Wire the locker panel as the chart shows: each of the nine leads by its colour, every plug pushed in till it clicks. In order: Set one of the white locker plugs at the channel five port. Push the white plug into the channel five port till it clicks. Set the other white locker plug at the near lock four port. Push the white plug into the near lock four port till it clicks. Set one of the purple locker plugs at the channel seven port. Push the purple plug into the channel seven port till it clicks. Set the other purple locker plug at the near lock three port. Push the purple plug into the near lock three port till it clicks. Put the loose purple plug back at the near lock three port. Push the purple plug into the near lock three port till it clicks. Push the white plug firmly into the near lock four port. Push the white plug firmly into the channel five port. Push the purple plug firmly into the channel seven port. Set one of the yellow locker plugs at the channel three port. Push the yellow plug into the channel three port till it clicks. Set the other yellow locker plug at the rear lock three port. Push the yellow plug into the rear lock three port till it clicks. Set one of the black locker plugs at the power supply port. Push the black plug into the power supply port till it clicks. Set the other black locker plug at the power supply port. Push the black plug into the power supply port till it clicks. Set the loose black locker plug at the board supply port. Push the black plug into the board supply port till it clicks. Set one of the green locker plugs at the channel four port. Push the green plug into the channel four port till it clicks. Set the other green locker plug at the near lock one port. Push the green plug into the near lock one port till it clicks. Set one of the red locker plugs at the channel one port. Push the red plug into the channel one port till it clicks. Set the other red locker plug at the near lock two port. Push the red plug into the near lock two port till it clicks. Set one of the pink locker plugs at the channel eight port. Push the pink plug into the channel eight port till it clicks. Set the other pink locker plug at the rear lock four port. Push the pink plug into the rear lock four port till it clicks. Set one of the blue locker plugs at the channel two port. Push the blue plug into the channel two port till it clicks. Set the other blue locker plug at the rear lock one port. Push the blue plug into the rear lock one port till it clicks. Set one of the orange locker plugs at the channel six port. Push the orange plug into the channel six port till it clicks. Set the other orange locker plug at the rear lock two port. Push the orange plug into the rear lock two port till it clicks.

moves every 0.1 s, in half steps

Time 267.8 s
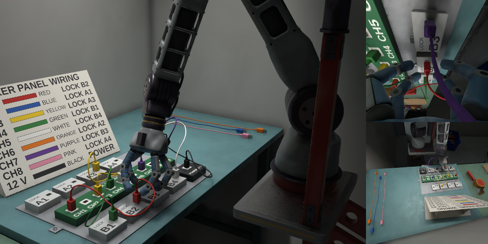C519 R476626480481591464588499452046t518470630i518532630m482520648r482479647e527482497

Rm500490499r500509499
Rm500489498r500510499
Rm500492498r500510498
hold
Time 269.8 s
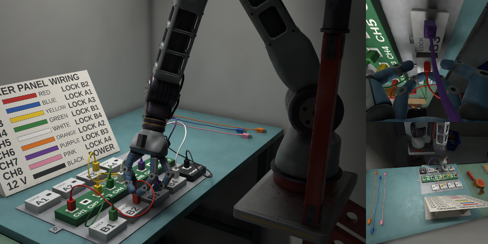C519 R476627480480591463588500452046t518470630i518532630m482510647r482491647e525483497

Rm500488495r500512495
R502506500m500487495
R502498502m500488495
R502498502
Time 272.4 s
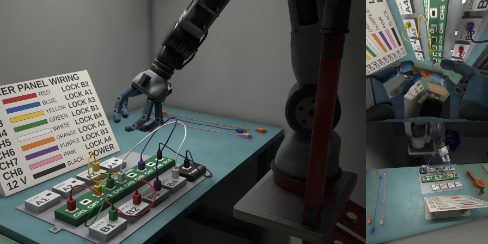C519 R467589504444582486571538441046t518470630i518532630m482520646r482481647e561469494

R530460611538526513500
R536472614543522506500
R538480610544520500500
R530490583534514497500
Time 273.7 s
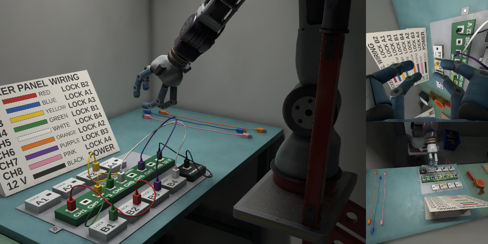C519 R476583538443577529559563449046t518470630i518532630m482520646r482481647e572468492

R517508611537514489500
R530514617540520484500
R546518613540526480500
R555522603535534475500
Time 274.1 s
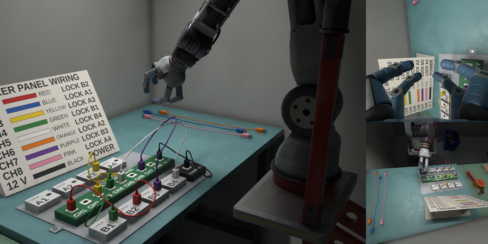C519 R483586563457571556560569459046t518470630i518532630m482520646r482481647e563469498

R559524591531542474500
R561526578524546470500
R562526568520548467500
R559526558515548466500
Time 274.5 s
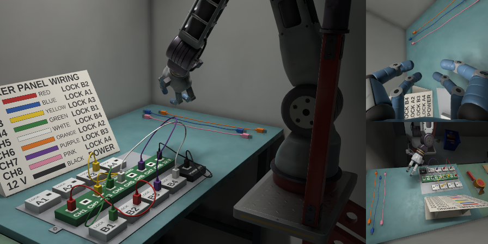C519 R497591581493564576560563452046t518470630i518532630m482520646r482481647e549474506

R558526553511548464500
R555526549507550465500
R555526545502550467500
R552526541498552470500
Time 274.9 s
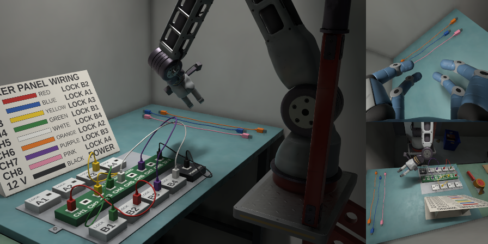C519 R510596592536557574555551434046t518470630i518532630m482520646r482481647e534482517

R552526541494552471500
R552528541490552473500
R554528541489554479500
R552530539486554484500
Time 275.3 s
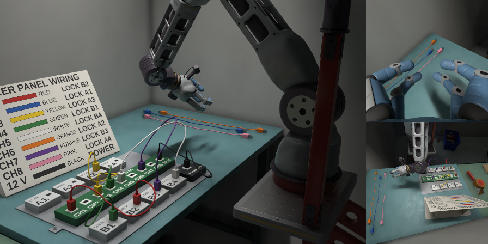C519 R523602600571551549533537413046t518470630i518532630m482520646r482481647e524495533

R554530541484554486500
R556532543482554488500
R558534542479554493500
R560538542478554499500
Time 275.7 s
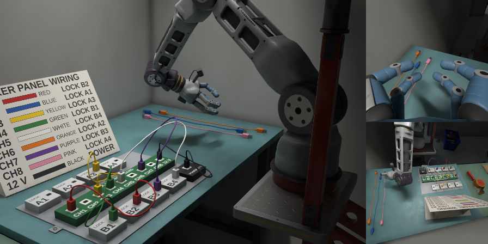C519 R535608607587549509497523403046t518470630i518532630m482520646r482481647e524510552

R563542544478552503500
R565552547477552505500
R565558547477548507500
R552558541485536506500
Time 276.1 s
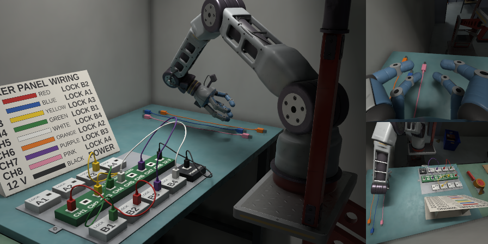C519 R548619616580550467459505409046t518470630i518532630m482520646r482481647e534529573

R535548532493524505500
R517530518496512503500
hold
hold
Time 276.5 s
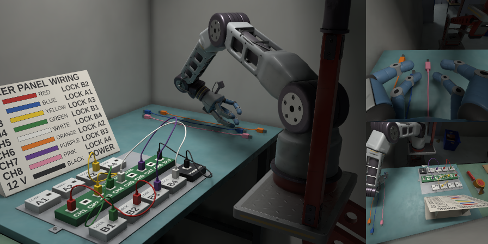C519 R553626620575550456449500414046t518470630i518532630m482520646r482481647e538538579

hold
R509506493
R522514485
R535526477500502502500
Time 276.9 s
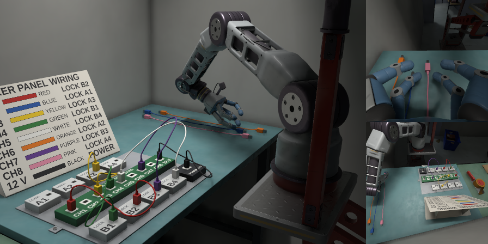C519 R555627619575550456449500414046t518470630i518532630m482520646r482481647e539537579

R541534474
R535534477500502500500
R522528485
R511516492
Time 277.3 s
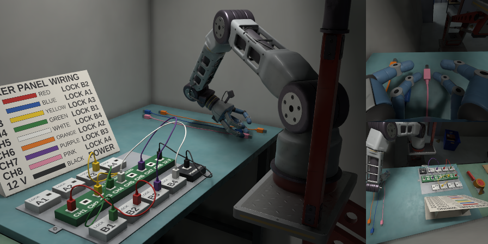C519 R562634614574550455448500415046t518470630i518532630m482520646r482481647e542536580

hold
R500502500
Rr500499500
Rm500493501
Rm500486495
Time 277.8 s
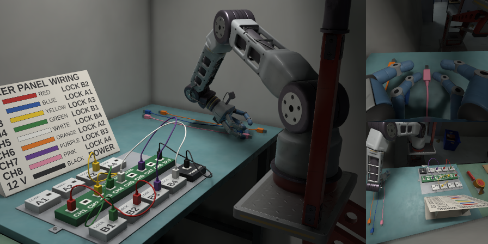C519 R563635614574550455448501415047t518470630i518532630m482517647r482481646e542536580

Rr500503500
Rm500486494r500513495
Rm500487494r500514495
Rm500487494
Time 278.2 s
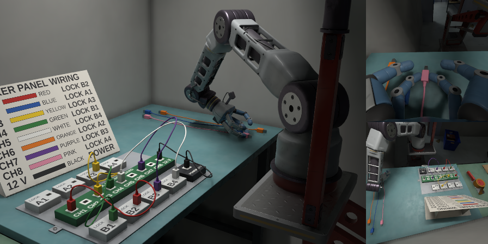C519 R563635614574550455448501415047t518469630i518532630m482509643r482482646e542536580

Rm500487493
hold
hold
Rm500488494
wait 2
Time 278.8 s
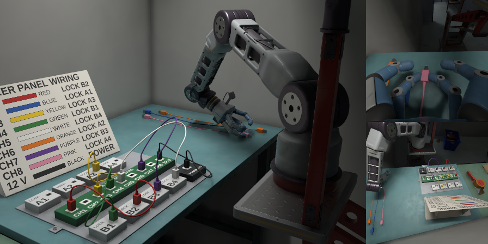C519 R563635614574550455448501415047t518469630i518532630m482508643r482482646e542536580

R488478500502498502500
R476454499506492503500
R458440492512474502500
R443442486518456499500
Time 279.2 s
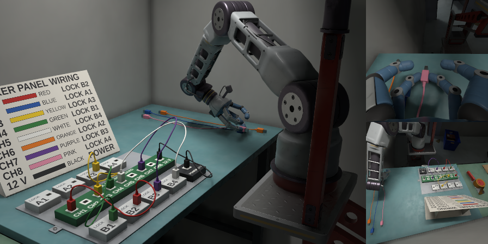C519 R558627613577553465456504410047t518469630i518532630m482508643r482482646e539527574

R439450480520448499500
R443462480520446501500
R445470479519444505500
R447474479516442510500
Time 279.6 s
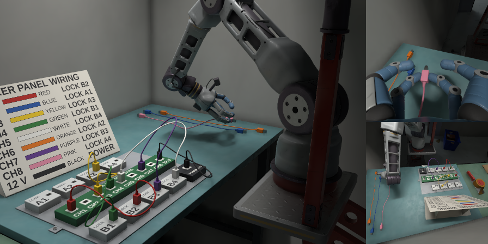C519 R546618610582557506494518402047t518470630i518532630m482508643r482482646e530510557

R449478479514442512500
R449478479512444516500
R449480479509446521500
R451482481505446523500
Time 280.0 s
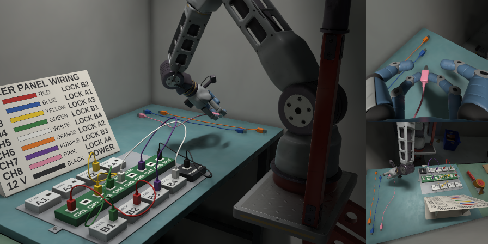C519 R534614607564563543532529410047t518470630i518532630m482508643r482482646e531496541

R451484481502446526500
R451484481500448530500
R449486479496450533500
R446488477491452534500
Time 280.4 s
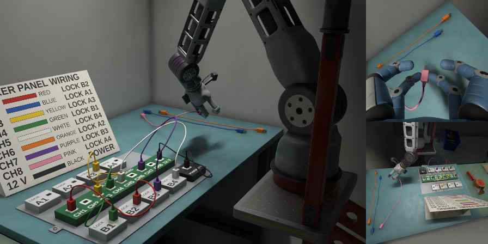C519 R522611603528573562557539428047t518470630i518532630m482508643r482482646e540484529

R444490477487456536500
R442492476481464539500
R439494468472476544500
R441496466468486547500
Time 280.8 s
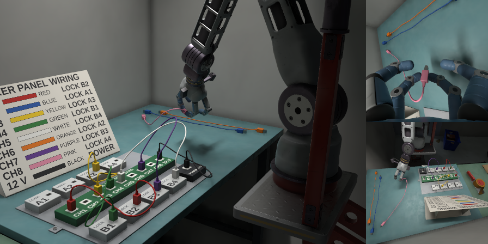C519 R508610597490584553562547438047t518470630i518532630m482508643r482482646e549478524

R454498472471494536500
R467502478477498525500
R471500482481498521500
R475502481480498519500
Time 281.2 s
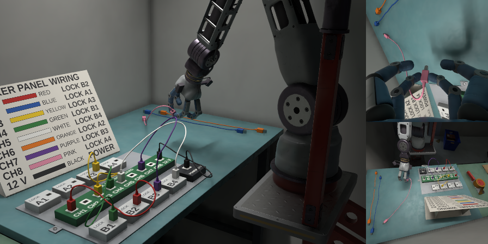C519 R499610590469587537554548431047t518470630i518532630m482508643r482482646e552478524

R472504476476498519500
R460508457467490523500
R449512438459480524500
R443516425458468518500
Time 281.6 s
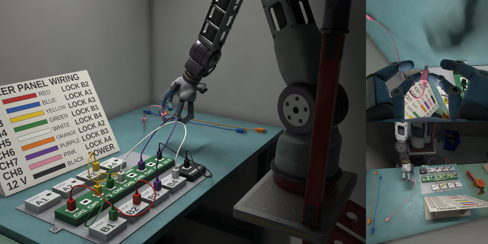C519 R490612580454587514552540424047t518470630i518532630m482508643r482482646e552479528

R444518415463458511500
R448522402472458504500
R459526395480464499500
R483540391483472492500
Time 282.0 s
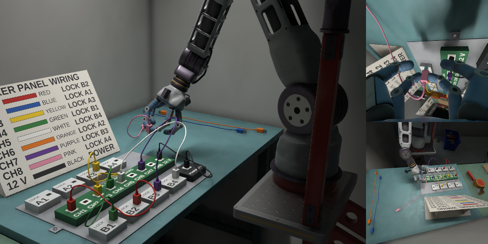C519 R479616559451585482571526435047t518470630i518532630m482508643r482482646e544483531

R506550398484482488500
R516548423486490490500
R517540451491494491500
R511524478495496495500
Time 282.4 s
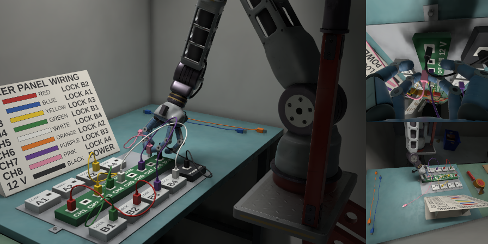C519 R482626542460586469579515440047t518470630i518532630m482508643r482482646e537487531

hold
hold
hold
hold
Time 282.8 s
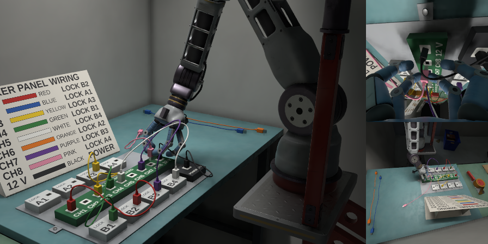C519 R482627541461587468579514440047t518470630i518532630m482508643r482482646e536487532

Rm500489496r500507501
Rm500487493r500514495
Rm500488494
hold
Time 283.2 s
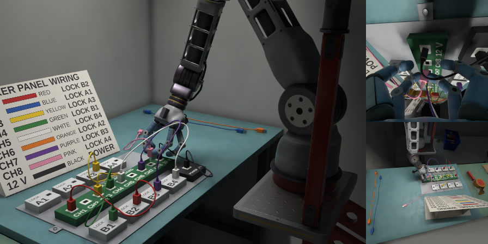C519 R482627541461587468579514440047t518470630i518532630m482507642r482481647e536487532

Rm500490495r500515494
hold
hold
hold
hold
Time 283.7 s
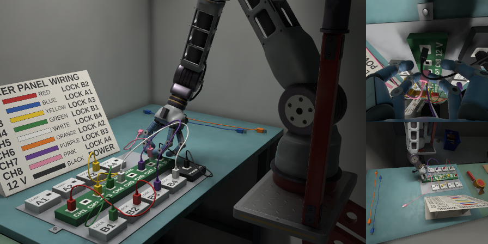C519 R482627541461587468579514440047t518469630i518532630m482507642r482481647e536487532

R500506498501506504500
R499510496501512508500
R500512498501510506500
R500512500
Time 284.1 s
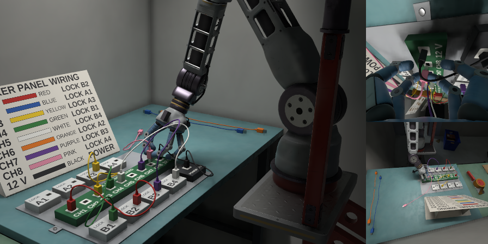C519 R482629540456585471575517436046t518470630i518532630m482507642r482481647e536488532

R500514500
R500514500
R500516498
R500516498
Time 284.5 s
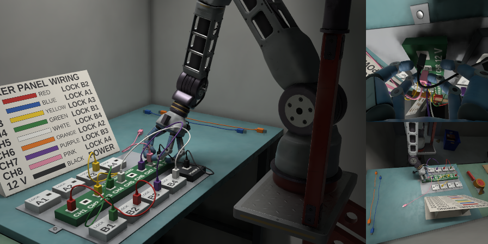C519 R482632540456585471575517436046t518469630i518532630m482507642r482480647e534490534

R500512498502500500500
hold
Ri500501501
hold
Ri500499500m500508501r500496500
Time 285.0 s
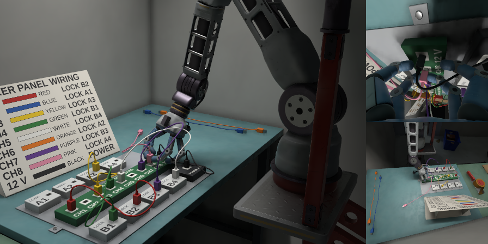C519 R482632540456585472575517436046t518469630i518531629m482507642r482480647e534490534

Ri500499500m500506499r500493500
Ri500500501m500506499r500491500
R498504500i500501501m500506499
Ri500501501m500509501r500500501
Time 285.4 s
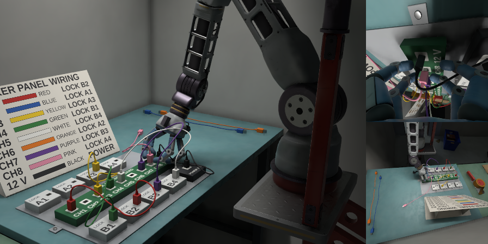C519 R482632540457586472575516436045t518469630i518530628m482514641r482472647e533490534

Rm500510502r500504500
Rm500509502r500505500
hold
hold
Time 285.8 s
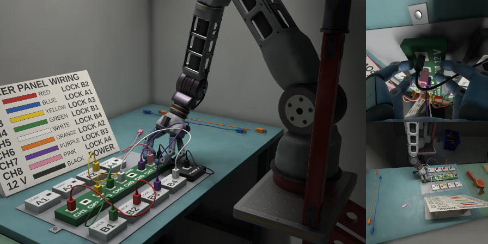C519 R482632540457586472575517436045t518469630i518530628m482524643r482476647e533490534

hold
R494490503491500495500
R491476505484500490500
R493468505484500486500m500500502
